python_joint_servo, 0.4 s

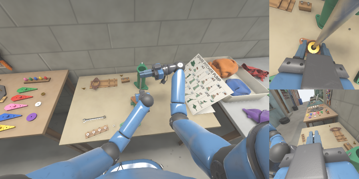R joints 12 32 87 88 -105 -62, 589 -107 327, 0 99 -16, 100 0 0, 7. L joints -43 22 87 -32 -77 45, 590 -105 116, 70 5 -71, 7 -100 0, 50. Torso joints 586. Base. Camera 106 -9 786, 63 -7 -78, -11 -99 0
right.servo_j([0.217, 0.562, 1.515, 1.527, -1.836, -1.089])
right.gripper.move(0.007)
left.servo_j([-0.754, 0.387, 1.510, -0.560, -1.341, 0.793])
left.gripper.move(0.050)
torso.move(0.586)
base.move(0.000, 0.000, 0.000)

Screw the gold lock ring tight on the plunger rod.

right.servo_j([0.216, 0.563, 1.519, 1.520, -1.839, -1.088])
right.gripper.move(0.000)
left.servo_j([-0.819, 0.568, 1.215, -0.764, -1.559, 1.249])
left.gripper.move(0.044)
